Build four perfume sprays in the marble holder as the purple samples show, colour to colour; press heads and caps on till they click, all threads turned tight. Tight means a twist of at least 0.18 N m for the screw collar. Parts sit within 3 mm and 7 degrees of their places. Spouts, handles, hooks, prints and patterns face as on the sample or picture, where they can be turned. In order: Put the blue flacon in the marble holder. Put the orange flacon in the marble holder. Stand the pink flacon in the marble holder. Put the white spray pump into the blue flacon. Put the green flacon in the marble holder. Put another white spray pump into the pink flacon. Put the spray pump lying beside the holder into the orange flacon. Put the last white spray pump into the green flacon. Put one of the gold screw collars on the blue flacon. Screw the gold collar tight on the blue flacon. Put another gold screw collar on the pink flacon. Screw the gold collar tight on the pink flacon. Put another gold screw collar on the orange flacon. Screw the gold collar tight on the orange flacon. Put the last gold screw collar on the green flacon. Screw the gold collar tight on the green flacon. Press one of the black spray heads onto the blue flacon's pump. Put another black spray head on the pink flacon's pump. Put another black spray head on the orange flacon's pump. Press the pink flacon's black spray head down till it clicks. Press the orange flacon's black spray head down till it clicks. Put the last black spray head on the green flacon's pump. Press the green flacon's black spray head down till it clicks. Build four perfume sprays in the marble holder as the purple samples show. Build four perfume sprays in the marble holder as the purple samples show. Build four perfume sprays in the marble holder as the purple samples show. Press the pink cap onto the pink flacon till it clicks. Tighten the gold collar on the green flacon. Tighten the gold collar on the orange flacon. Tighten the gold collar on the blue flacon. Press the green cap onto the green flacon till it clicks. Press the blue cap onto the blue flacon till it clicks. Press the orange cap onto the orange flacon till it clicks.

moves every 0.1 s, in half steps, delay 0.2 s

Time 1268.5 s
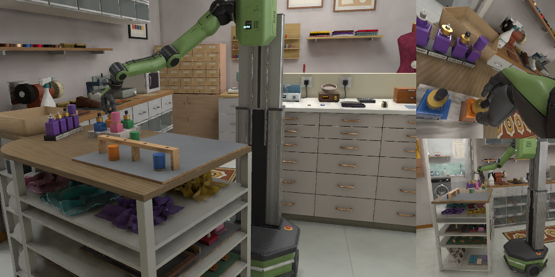C514 R378567679507599508425500566034t515522624i523571625m506571625r490540566e451503705

R500510500501492498500
R500510500501490498500
R501510498500490500500
R503510500500492500500
R502506501501492498500
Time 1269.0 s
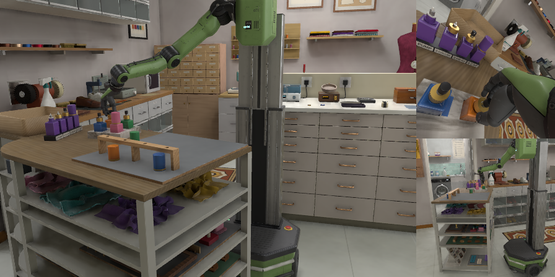C514 R378570679507599509420500560034t515522624i523572625m506571625r490540566e451504705

R500502500503492500500
hold
R500500500500498500500
R500500500
hold
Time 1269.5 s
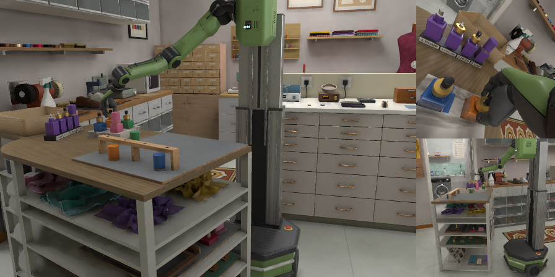C514 R378571679507599511416500555034t515522624i523572625m506571625r490540566e452505707

hold
hold
R498500499
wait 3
Rt500509500i500493500m500492500
Rt500512500i500490500m500488500
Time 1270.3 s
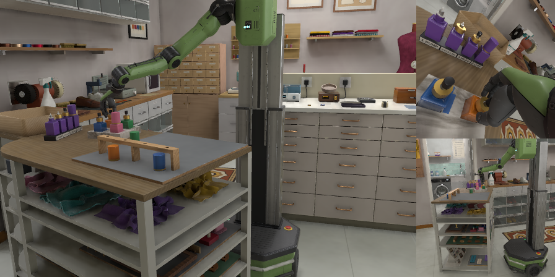C514 R378572679507599511416500555034t515522624i523572625m506571625r490540566e452505706

Rt500507500i500490500m500495500
Rt500506498i500499499m500498498
Rt502519494i499494498m500492496r500500498
Rt503530488i498489496m499487494r500500497
Ri498487496m499486494r500500497
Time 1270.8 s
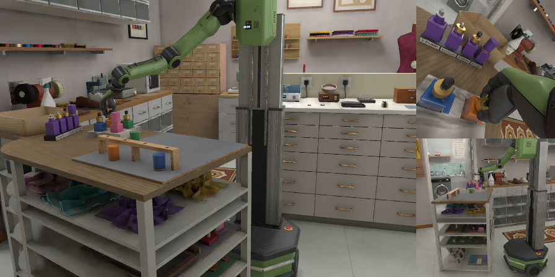C514 R378572679507599511416500555024t515527625i524566625m506565625r490540566e452505706

Rt504530488i498485495m500484493r500500497
Rt504531487i497483494m500482492r500500497
Rr500500497
Rt504532487i497484495r500500497
R502498501498508503500r500501497
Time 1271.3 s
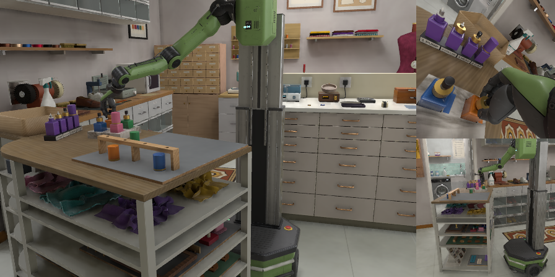C514 R378572679507599511416500555021t515530624i524566625m506565625r490540561e452505706

R500498503494520505500
R502498504490530508500
R502498504489534509500t506533486r500501499
R502498504490534510500
R503498502489534512500
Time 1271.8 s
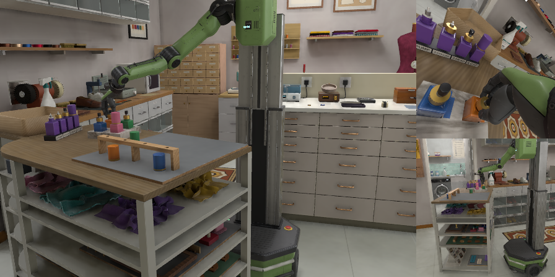C514 R378572679504600505425500566021t512529624i524565625m506565625r490541557e452504706

R505500503487534515500t511533486r499501499
R505500503486534520500
R503500502489526516500
R502500501494514508500t513532486m499484493
hold
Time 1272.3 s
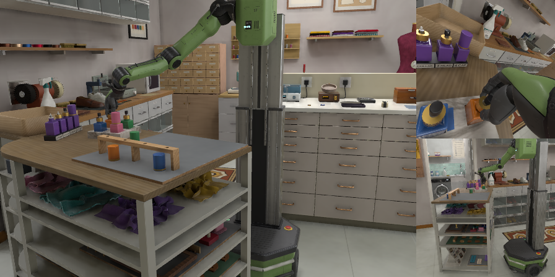C514 R378572679491599495447500585020t509530624i524565625m506564625r489543556e452505706

R500500500500502500500t515532486i497484494m500484493
hold
Rt508517495i498491497m500492497
Rt499500500i499500500m499500500
Rt499499500i499501500m499501500
Rt500498500i500503500m499502500
Rt501498500i500504500m500504500
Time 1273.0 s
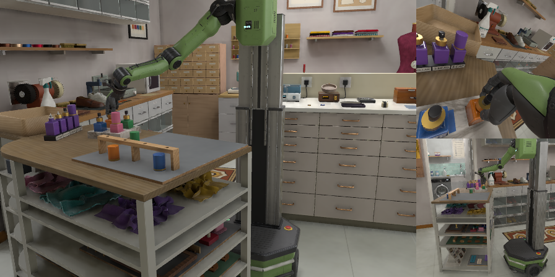C514 R378572679489599494450500587021t509529624i525566625m505565625r489543556e453506706

Rt503493500i500507500m500507500r500499502
Rt505492500i499504500m501505500r501498506
Rt505495500r501497507
Rt504499500m501501500r500499506
R500498500r500500504
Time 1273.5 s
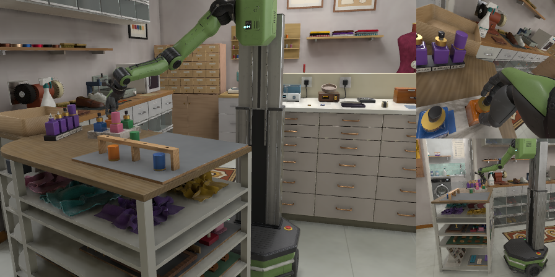C514 R378572679489599494450500587036t511522624i524573625m505572625r490542558e453506706

Rt501501501
Rr500500502
hold
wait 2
R498480496503498500500t500497500i500503500m500503500
R497458491506494499500
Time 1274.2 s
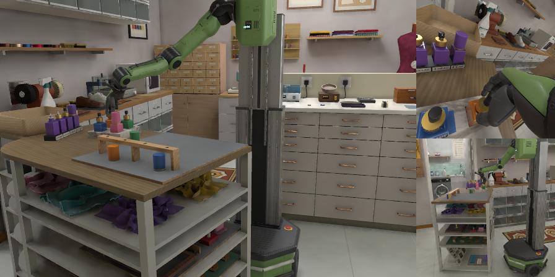C514 R378571679489599494450500587037t515521625i524573625m506573625r490540566e453506706

R491438481506486499500i500502500
R490438476507476497500
R487452469506468495500
R487474466505464493500
R485490465505464493500
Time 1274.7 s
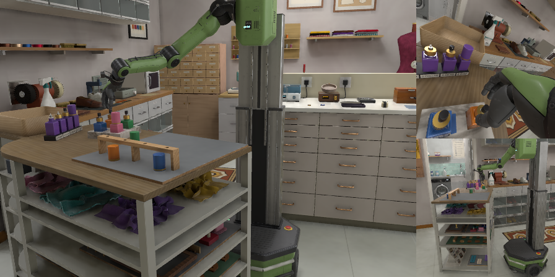C514 R376560676491600497440497580042t515518625i524575625m506576625r490540566e451504708

R487496466503462495500
R488502468505462496500
R488502468505462496500
R490504469504464498500
R490506469504464498500
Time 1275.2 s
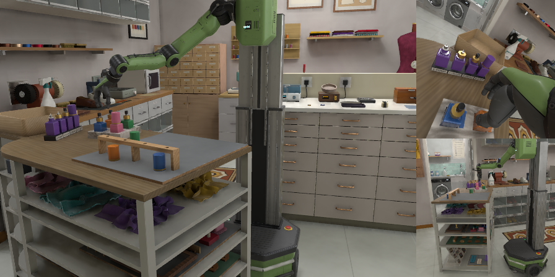C514 R373558668497600499417498556042t515518625i524575625m506576625r490540566e450502706

R492510473506468499500
R492510477504472501500
R494512481504476501500
R496512485503480500500
R498510489502484501500
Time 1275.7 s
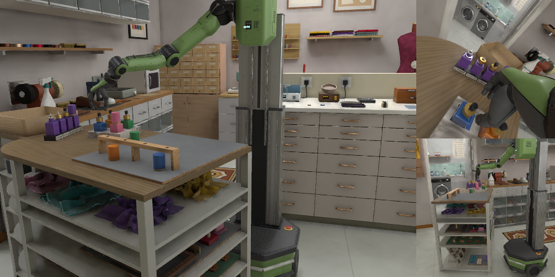C514 R371560661498600502405497530042t515518625i524575625m506576625r490540566e450502703

R499508492502488501500
R499506494
R500502497500498500500
hold
hold
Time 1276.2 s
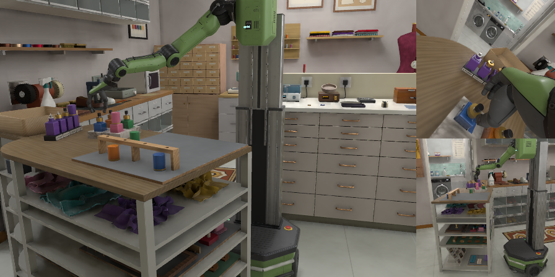C514 R370562659498600504402497519042t515518625i524575625m506576625r490540566e451502702

R500504500503498495500t500504500i500496500m500496500
R500508500507494493500t501510498m500497499r500500499
R502510497506492495500t500503500m500498500r500499500
R503510500504492498500t501509498i499496499m500496499r500500499
R503508500503492500500t501517496i499491498m500491498r500500497
R503508500503492500500t500497500i500501500m500500501r500500501
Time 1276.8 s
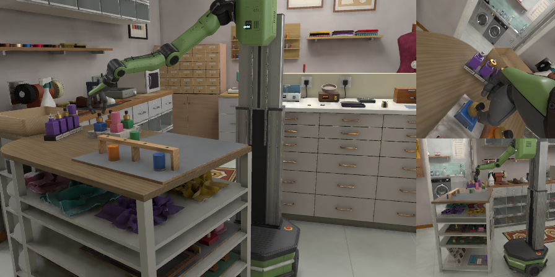C514 R370563659501600507401500516033t515525624i524572625m506573625r490540566e451501699

R501510498503494500500t499490502r500500502
R501510498503494500500r500500502
R501510498503492500500
R501510498502492501500
R501510498502492501500
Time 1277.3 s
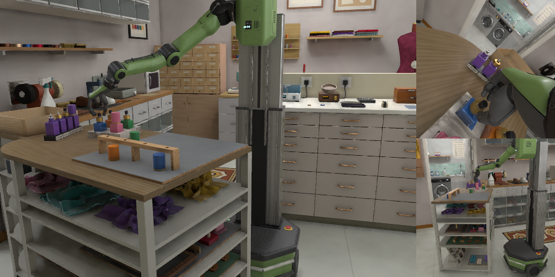C514 R371566658501600509400500509033t515523624i524571625m506571626r490540566e451501698

R501510498503492500500
R500510500503494500500
R501510498503494500500
R501510498502492501500
R501510498502492501500
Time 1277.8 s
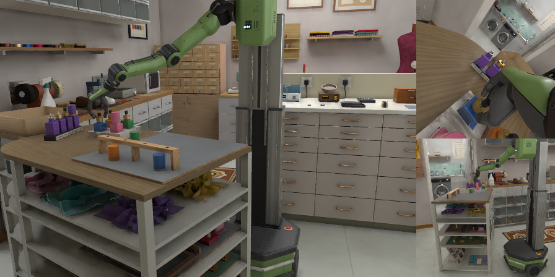C514 R371568658500599511400500503035t515522624i524571625m506571626r490540566e452502698

R502510501503492500500
R500508500503494500500
R501506498503494500500
R501504498503492500500
hold
